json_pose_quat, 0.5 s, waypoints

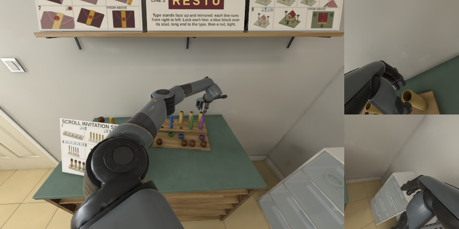R 543 -204 431, 0 0 -100, 100 0 0, 96, tips 17 -13 122, 29 106 123, 6 107 125, -18 107 121. L 708 482 149, -1 0 -100, -37 -93 0, 38, tips 17 -20 124, 26 -74 125, 6 -74 125, -13 -40 67. Base. Head 52 37. Camera 103 69 636, 49 63 -60, 79 -62 0
{"right": {"position": [0.543, -0.204, 0.431], "rotation": [0.000, 0.708, 0.707, 0.000], "gripper": 0.096, "thumb": [0.017, -0.013, 0.122], "index": [0.029, 0.106, 0.123], "middle": [0.006, 0.107, 0.125], "ring": [-0.018, 0.107, 0.121]}, "left": {"position": [0.708, 0.482, 0.149], "rotation": [0.000, 0.982, -0.187, -0.003], "gripper": 0.038, "thumb": [0.017, -0.020, 0.124], "index": [0.026, -0.074, 0.125], "middle": [0.006, -0.074, 0.125], "ring": [-0.013, -0.040, 0.067]}, "base": [0.000, 0.000, 0.000], "head": [0.908, 0.647]}

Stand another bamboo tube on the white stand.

{"right": {"position": [0.543, -0.205, 0.431]}, "left": {"position": [0.711, 0.482, 0.121], "rotation": [-0.001, 0.982, -0.187, -0.003], "gripper": 0.023, "thumb": [0.017, -0.026, 0.124], "index": [0.025, -0.068, 0.125], "middle": [0.006, -0.068, 0.125]}}
